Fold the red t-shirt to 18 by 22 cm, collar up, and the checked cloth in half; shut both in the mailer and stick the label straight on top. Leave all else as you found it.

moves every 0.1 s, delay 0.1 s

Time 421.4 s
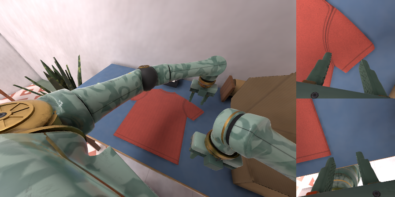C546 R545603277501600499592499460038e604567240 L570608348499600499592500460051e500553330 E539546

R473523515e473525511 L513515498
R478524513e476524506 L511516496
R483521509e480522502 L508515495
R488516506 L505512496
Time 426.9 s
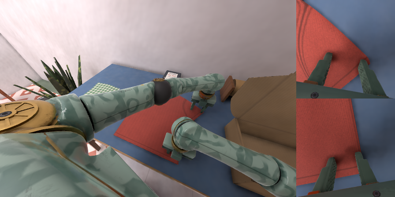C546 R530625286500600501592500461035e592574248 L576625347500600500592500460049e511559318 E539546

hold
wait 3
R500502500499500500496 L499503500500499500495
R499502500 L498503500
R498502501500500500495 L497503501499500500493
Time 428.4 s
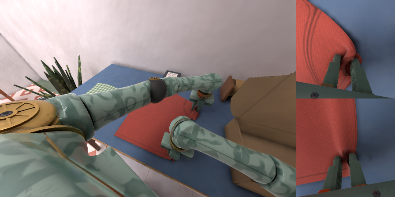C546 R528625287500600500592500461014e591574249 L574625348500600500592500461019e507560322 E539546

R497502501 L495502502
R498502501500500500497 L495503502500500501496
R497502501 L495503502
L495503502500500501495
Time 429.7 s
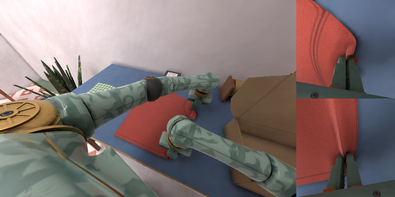C546 R527625287500600501592500461006e589574251 L572625349500600500592500460003e504561325 E539546

R498497500499500499500 L495488502499500499500
R499495500 L494484502499500498500
R498494500499500499495 L493482502498500497500
R498494500499500498500 L491482503498500497500
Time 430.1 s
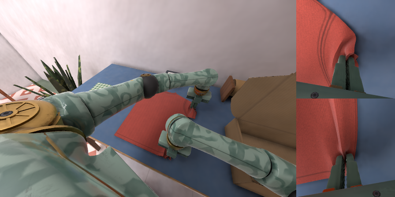C546 R526624287501600499592499461006e589572252 L570620350502600499592498461003e500560328 E539546

R498494501499500498500 L490482504498500497500
R497494501499500498500 L488483505499500497500
R496495501498500497500 L486484505498500496500
R495495501498500497500 L484485505498500496500
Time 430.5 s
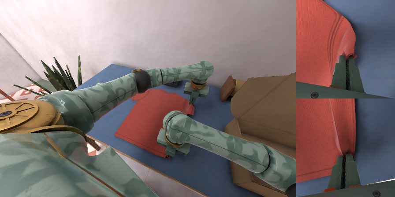C546 R525621288504600498592495461004e587569254 L566613352507600497592493461003e492559334 E539546

R495496501499500497500 L483486506498500496500
R496496501499500497500 L483488506498500496500
R495497501499500496500 L483492506497500496500
R495497502498500496500 L483496507498500496500
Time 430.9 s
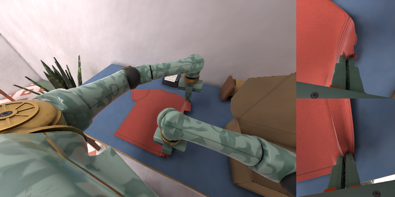C546 R523620289509599496591490461004e584565258 L559608354513599494591486461003e482558339 E539546

R494498502498500497500 L483498507498500495500
R494498502499500497500 L482499507498500495500
R494498501499500497500 L481499507497500495500
R494498502498500497500 L481499508497500495500
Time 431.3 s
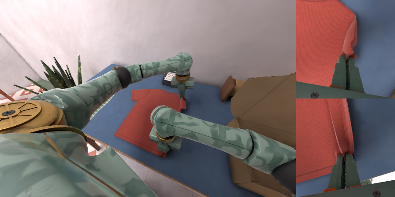C546 R521619289514599494591485461004e579562261 L552607358520598492590478462003e472560342 E539546

R494498502498500497500 L481500508498500495500
R494499502499500496500 L482500507498500495500
R494499501499500496500 L482502506498500495500
R494500502499500497500e488500505 L483504507498500495500
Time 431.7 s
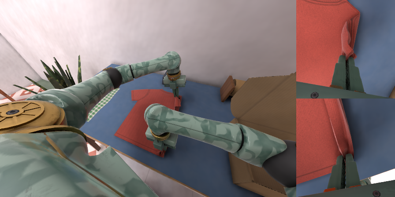C546 R519619290519598491590479461004e575559264 L544607361527596488588470463003e462562343 E539546

R495501502499500497500 L483508507498500496500
R495502501498500497500 L484510507498500496500
R495502501498500497500 L485512506498500495500
R495503502499500497500 L485513506498500495500
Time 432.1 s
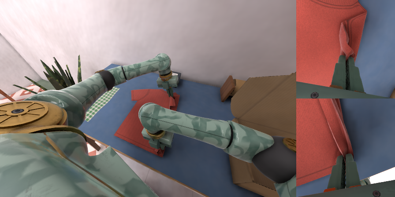C546 R517619291523597489589474462004e570558266 L537611364533593486586464464003e453565343 E539546

R495503502499500497500 L486513505498500495500
R496503501499500496500 L488513505498500495500
R496503501499500496500 L489513504498500495500
R496503501499500497500 L490512504498500496500
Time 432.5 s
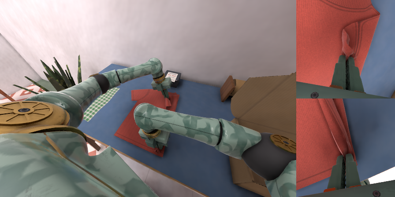C546 R515620292528595487587469462004e565558268 L532617366540590483583457465003e446568341 E539546

R497503501499499498500 L493510503498500497500
R498502500 L495508502499500498500
R499501500499500499500 L497505501500500499500
L499501500
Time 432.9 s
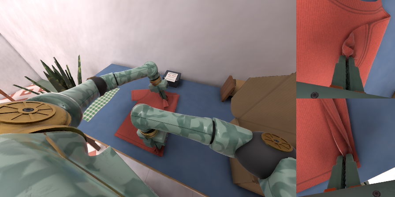C546 R514621293531594486587466463004e561558268 L529621367543588481581453466003e443571340 E539546

hold
hold
hold
R498500500 L499500500
R497500500501500501500 L498500500
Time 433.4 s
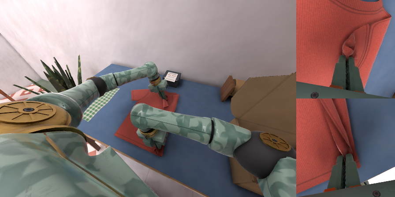C546 R514622293531594486586466463004e561557268 L529621367544588481581452466003e442571340 E539546

R496499501 L498500501
R497499501501500502510 L498500501500500500510
R496499501501500502505 L497499501500500500507
R496498501501500502500 L495497501500500500507
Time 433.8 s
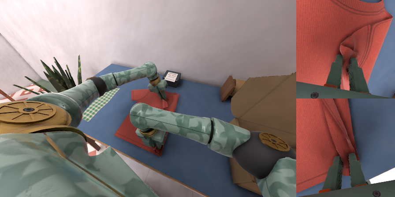C546 R512621293529595487587468463014e560558268 L528621368544588481581452466013e442571340 E539546

R496497501501500502506 L495496501
R496497501501500502516 L495496502500500500519
R496498501 L495496502
R496497501500500502508 L494496502500500500510
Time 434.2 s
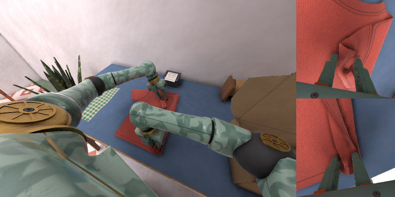C546 R511621294527596488588471462024e561558268 L526620369544588481581452466030e441571340 E539546

R496497501501500502500 L494496501
R496497501501500502500 L496497501
L498498500
R499499500 L498498500
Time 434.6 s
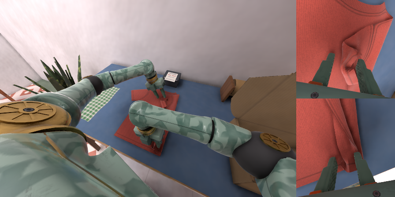C546 R509620295524596489589473462032e560558268 L524619370544588481581452466040e439570340 E539546

R498497500501500501500 L497497501
R496494501501500503503 L496494502501500502507
R494491503502500505500e503501499 L494490502502500503500
R492488503503500506500e504502498 L492487502502500504506
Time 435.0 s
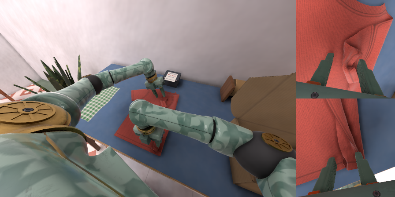C546 R508618295522597490589476462035e561558268 L523617370542589482582454465047e438569340 E539546

R492487503503500506500e504500499 L490486503502500505500
R493485502503500506500e505498500 L490485504502500506500
R494484503503500506500 L490484504503500507500
R495484502503500506500 L490484504503500507500
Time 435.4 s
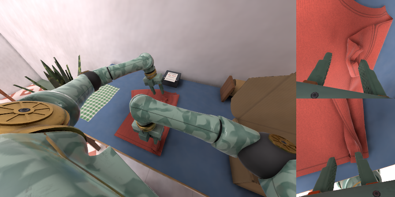C546 R505613296513599494591486461035e563558268 L519612372536592485585461464050e437565341 E539546

R495484502502500506500 L489484504503500508500
R495484502502500506500 L489484503503500508500
R496485502502500505500 L491484503503500507500
R498486501502500504500 L492486503503500507500
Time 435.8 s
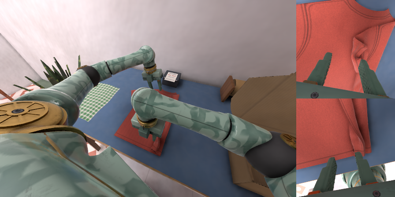C546 R503606298504600497592495461035e565556268 L514605374526596489589472463050e437560343 E539546

R499489501502500503500 L493489503502500506500
R499491501501500503500 L495492502502500504500
R499495500 L497495501501500502500
hold
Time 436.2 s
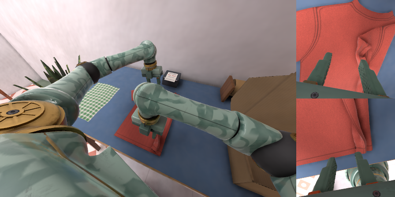C546 R502602298500600499592500461035e567554268 L512601375519598492590480462050e438556344 E539546

hold
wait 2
B500501501
B500505507
B500512520
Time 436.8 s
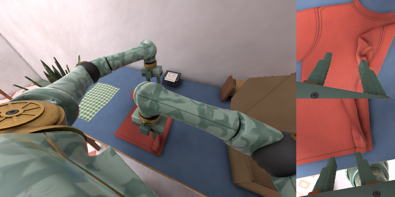C546 R502602298500600499592500461035e568554268 L512601375518598492590480462050e438556344 E539546

B499521535
B499530549
B498536560
B498541569
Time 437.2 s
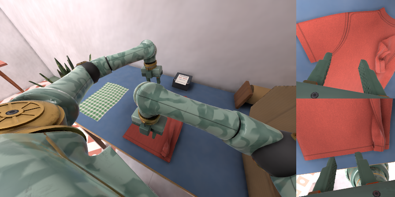C546 R502602298500600499592500461035e567554268 L512600375518598492590480462050e438556344 E539546

B497545574
B497546576
B497546576
B497543570
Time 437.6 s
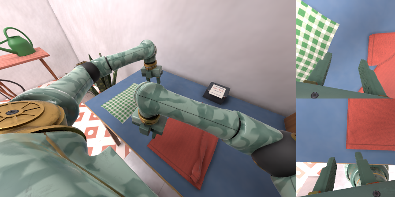C546 R502602298500600499592500461035e568554267 L512601375518598492590480462050e438556344 E539546

B498539563
B499531552
B499524541
B499515525
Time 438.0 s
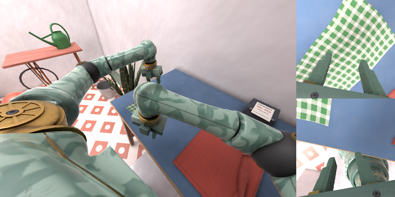C546 R502602298500600499592499461035e568554267 L512601375519598492590480462050e439556344 E539546

B500507511
hold
hold
hold
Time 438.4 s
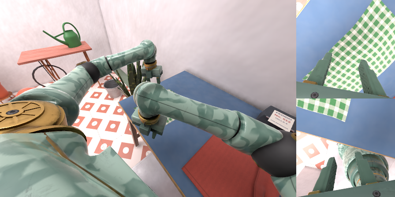C546 R502602298500600499592500461035e568554268 L512601375518598492590480462050e438556344 E539546

hold
hold
hold
R508499501500501500500 L497499494500501501500
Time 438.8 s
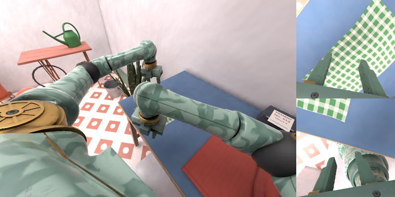C546 R502602298500600499592500461035e568554268 L512601375518598492590480462050e438556344 E539546

R516499502500503500500 L493499487501502501497
R526498503500505500500 L490498480501503502500
R532498505501506500497 L489498474501504503497
R538498507501507500500 L489499470501505504500
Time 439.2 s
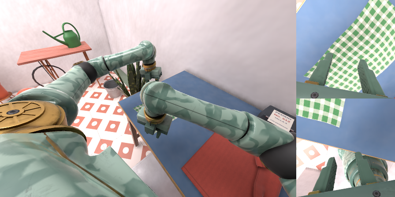C546 R508602299500600499590500457035e573554266 L510600370517598493590482459047e435555343 E539546

R540498508500507499500e526502488 L490499467501506504497
R541499510500507499500 L492499466501506504500
R541500511500507500500 L493499466502506504500
R542499513500507500500 L496500465502506503500
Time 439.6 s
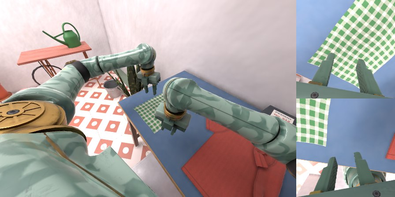C546 R524601303500600500586500448032e584554261 L506600358511599494587487452041e429554342 E539546

R541499513500507500500 L498500464501506503495
R541500515500507499500e515503489 L500500463501506503500
R542501517500507499500 L502500461502505504497
R542502517500507500500 L505501460502505504500
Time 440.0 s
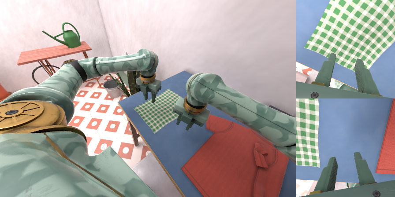C546 R542601309499600500580500440032e592554256 L505600343507600496583492445036e429553342 E539546

R542503518501507500500 L507502460502505503497
R540503518501506499500 L509502460501505503500
R538503517501506499500 L512501461501506502500
R534503516500506500500 L516501463501506502500
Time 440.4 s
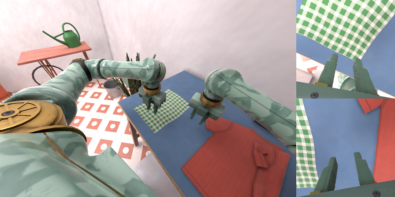C546 R559602316499600500574500433032e595555254 L508600327502600500579498439030e436553344 E539546

R531504515500505500500e497504501 L519502465500506501500
R527504515501505499500e494504503 L522503465499507501500e540507501
R524504514501505499500 L523504465499508500500e542508498
R523504514501506499500 L525505465500508500500e544508496
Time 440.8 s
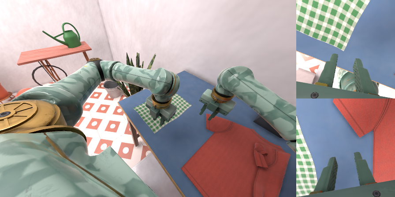C546 R572604323499600499568500427032e594556254 L515601312499600500573501432030e451554346 E539546

R521505513501505500500 L526506465500508500500
R520505513501505500500 L526507465500508499500
R519506512500504500500 L525508465499508499500
R516507512501503499500 L525509466499506499500e540512485
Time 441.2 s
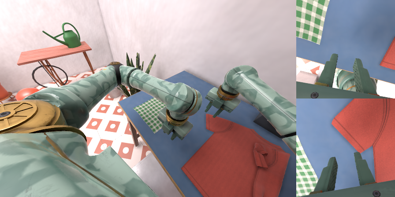C546 R582607328499600500562500422032e591556256 L526604297499600501565501424030e471557343 E539546

R515508511501502499500 L525511467499504499500e538514482
R515511510 L524514470500503499500e534515480
R513513509501501500500 L523516472e529515480
R510518508 L520520476e523518480
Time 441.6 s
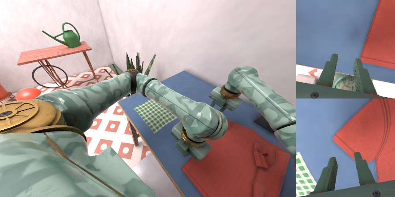C546 R589610332499600499560500420032e585555260 L537609283499600500559501420030e487561336 E539546

R508520507 L518522479e517520481
R506517505 L514520484
R503512502 L510515489
R501507500e487498505 L505509494
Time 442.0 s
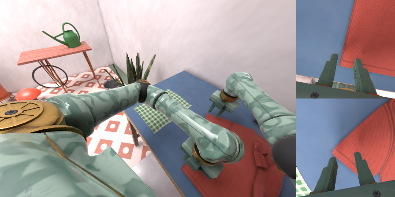C546 R593618335499600500559500419032e576553265 L544617275500600501559501419030e495568328 E539546

R500503500500500499500e492499503
hold
hold
R499503500 L501503499
